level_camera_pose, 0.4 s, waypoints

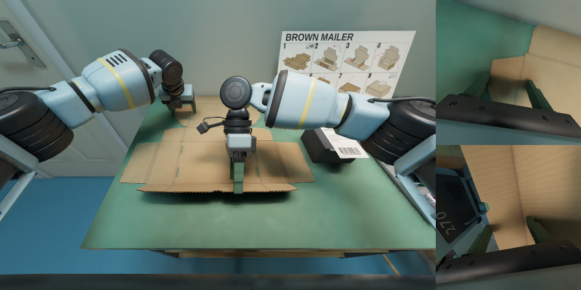R 45 345 175, 0 76 -65, -1 65 76, 74. L -140 372 504, 2 94 35, 100 -3 0, 78. Base. Head 0 50. Camera 388, 0 76 65, 100 0 0
R511586294500576435499565576074 L465593376502594535600497500078 B500500500 E500500

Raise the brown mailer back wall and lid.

R511587294500579439500561579076 L467592376484593534598518499073
